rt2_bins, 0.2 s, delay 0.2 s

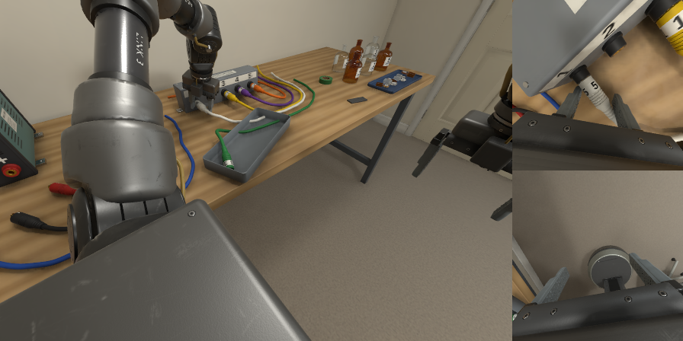R 518 40 951, 0 0 -100, 0 -100 0, 110. L 382 751 854, -6 26 -96, 60 -76 -24, 55. Camera 101 65 1226, 44 57 -70, 79 -62 0

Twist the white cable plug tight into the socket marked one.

0 128 128 128 128 128 128 0 128 128 129 129 140 126 149
